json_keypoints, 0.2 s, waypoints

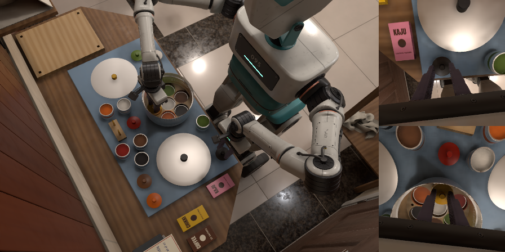R 449 -165 71, 0 0 -100, 0 -100 0, 28. L 325 140 56, 10 0 -99, 0 -100 0, 36. Base. Camera 712 334 1259, -26 -27 -93, -82 57 6
{"right": {"points": [449.3, -165.1, 191.0, 449.1, -140.7, 71.1, 449.2, -188.8, 70.9]}, "left": {"points": [312.9, 139.3, 175.3, 325.0, 111.6, 55.9, 325.1, 167.4, 56.0]}, "base": [0.0, 0.0, 0.000]}

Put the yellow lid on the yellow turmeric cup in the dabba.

{"right": {"points": [450.0, -165.9, 191.0, 449.4, -141.6, 71.0, 449.4, -189.9, 71.0]}, "left": {"points": [313.3, 138.9, 175.2, 325.3, 111.3, 55.7, 325.4, 167.2, 55.9]}, "base": [0.2, -0.1, 0.000]}
